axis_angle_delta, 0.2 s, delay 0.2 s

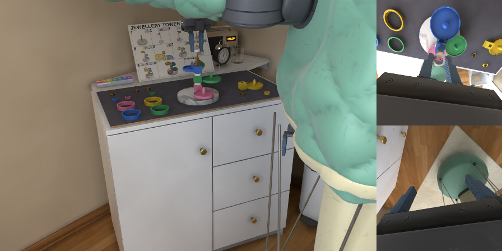R 441 -82 656, -14 10 -98, -56 -83 0, 110. L 745 263 1024, 0 0 -100, 23 -97 0, 27. Camera -634 472 1329, 90 -11 -42, -13 -99 -3

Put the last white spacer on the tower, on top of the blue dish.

right position: 0.0 0.0 0.0
left position: -0.1 0.0 -0.6; rotation: 0.28 -0.56 -0.78 0.1; gripper: 2.3
